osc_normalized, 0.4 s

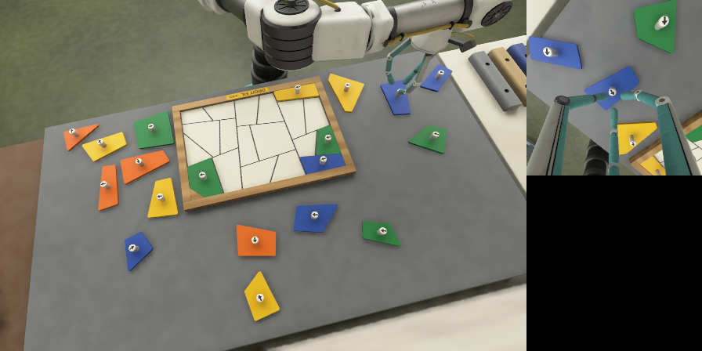R 467 206 56, 0 -1 -100, 10 -100 1, 29, tips 0 -21 200, 18 10 200, -18 10 199. Base. Camera 814 -352 700, -36 12 -92, 41 91 -4

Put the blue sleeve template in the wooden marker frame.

[0.015, 0.022, -0.019, 0.008, 0.002, -0.017, 0.67, 0.000, 0.000, 0.000, 0.000, 0.000, 0.000, 0.000, 0.000, 0.000, 0.000, 0.000, 0.000]
